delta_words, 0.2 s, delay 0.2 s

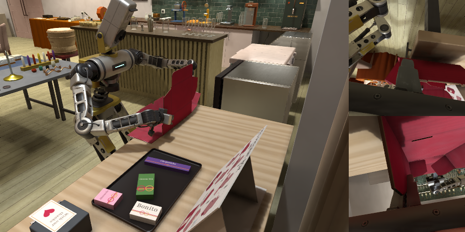R -17 595 1171, 46 41 79, -87 2 50, 3. L 51 604 1569, -34 73 -60, 83 -6 -55, 0. Base. Camera 1445, 0 45 89, 100 0 0

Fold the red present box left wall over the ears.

R down 7 away 1 tipnear 1 close 3 L left 47 up 46 near 48 tipnear 11 cw 7 tipright 3 open 67 B500500500
